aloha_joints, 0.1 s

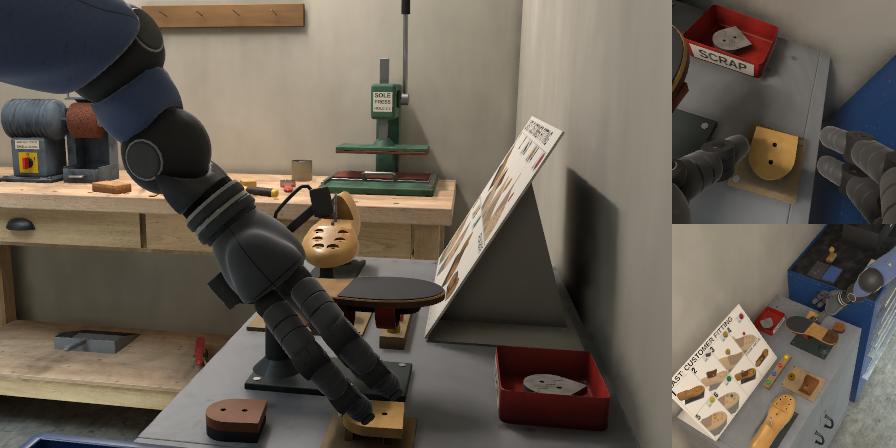R joints 130 37 -123 108 -65 -14 -116, 914 -255 62, 65 -13 -74, -2 -99 16, 66, tips 0 -45 176, 15 43 178, -15 44 178. Torso joints 443. Base. Camera 868 -843 316, 3 98 -19, 100 -3 1
[2.264, 0.644, -2.143, 1.877, -1.138, -0.245, -2.026, 0.43, 0.000, -0.045, 0.176, 0.015, 0.043, 0.178, -0.015, 0.044, 0.178, 0.443, 0.000, 0.000, 0.000]

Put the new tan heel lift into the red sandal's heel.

[2.257, 0.642, -2.144, 1.873, -1.135, -0.249, -2.026, 0.43, 0.000, -0.045, 0.177, 0.015, 0.043, 0.178, -0.015, 0.044, 0.178, 0.443, 0.000, 0.000, 0.001]
